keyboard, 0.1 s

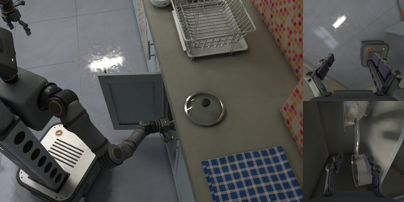R 141 1361 736, 96 20 21, -19 98 -4, 58. L -745 1066 1159, 0 100 0, 90 0 -43, 106. Camera 1477, -3 84 55, 100 3 0

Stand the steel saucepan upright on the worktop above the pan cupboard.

R> d10 f6 w3 i1 l1
